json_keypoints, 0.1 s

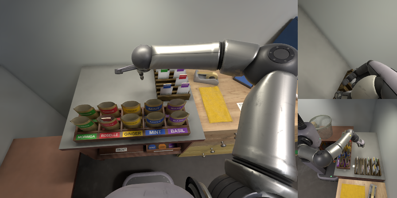R 533 -5 152, 0 -1 -100, 100 -3 0, 8, tips 13 25 104, 13 54 105, 5 36 62, -8 34 55. Base. Head -4 57. Camera 121 -6 593, 54 -4 -84, -7 -100 0
{"arm": {"points": [533.0, -3.8, 272.1, 519.0, -4.5, 152.1, 546.6, -5.4, 152.1], "thumb": [12.7, 25.0, 104.4], "index": [12.7, 53.9, 105.0], "middle": [5.3, 36.5, 62.3], "ring": [-8.0, 34.2, 55.0]}, "base": [0.0, 0.0, 0.000], "head": [-0.070, 0.994]}

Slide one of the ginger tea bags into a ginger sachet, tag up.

{"arm": {"points": [595.2, -57.9, 272.3, 581.0, -58.2, 152.3, 609.1, -58.6, 152.3], "thumb": [12.6, 25.2, 104.4], "index": [12.1, 55.2, 104.9], "middle": [5.2, 37.0, 62.3], "ring": [-8.0, 34.2, 55.1]}, "base": [0.1, 0.2, 0.000]}
